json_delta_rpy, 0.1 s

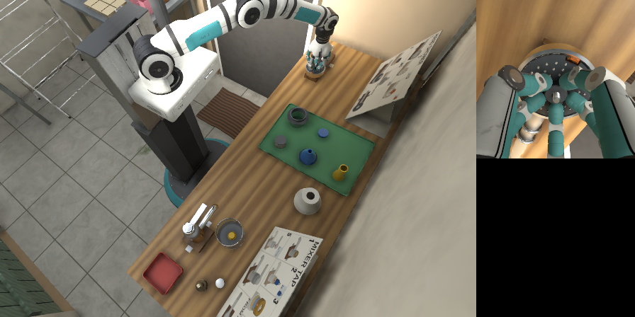R 450 605 75, 0 0 -100, -84 54 0, 24, tips 0 -20 146, 20 -6 146, 12 16 146, -11 16 145, -19 -7 146. Base. Camera 721 -396 1066, -30 33 -90, 84 54 -8

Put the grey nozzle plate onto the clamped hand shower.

{"arm": {"position": {"x": 0.1, "y": 0.1, "z": 1.8}, "grip": 0.20, "thumb": {"thumb_x": 0.0, "thumb_y": -4.2, "thumb_z": -0.2}, "index": {"index_x": 4.6, "index_y": -1.0, "index_z": 0.6}, "middle": {"middle_x": 2.6, "middle_y": 4.0, "middle_z": -0.1}, "ring": {"ring_x": -2.0, "ring_y": 3.2, "ring_z": -0.2}, "little": {"little_x": -4.5, "little_y": -1.9, "little_z": 0.6}}}
